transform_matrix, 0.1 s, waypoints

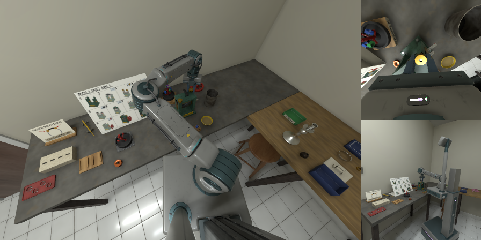R 594 25 978, 0 0 -100, -25 -97 0, 29. Base. Camera -8 145 1565, 53 -4 -85, -8 -100 0
matrix: 0.967 -0.254 0.000 0.594 -0.254 -0.967 0.000 0.025 0.000 0.000 -1.000 0.978; gripper: 0.029
base: 0.000 0.000 0.000

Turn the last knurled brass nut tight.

matrix: 0.939 -0.344 0.000 0.594 -0.344 -0.939 0.000 0.025 0.000 0.000 -1.000 0.975; gripper: 0.019
base: 0.000 0.000 -0.001
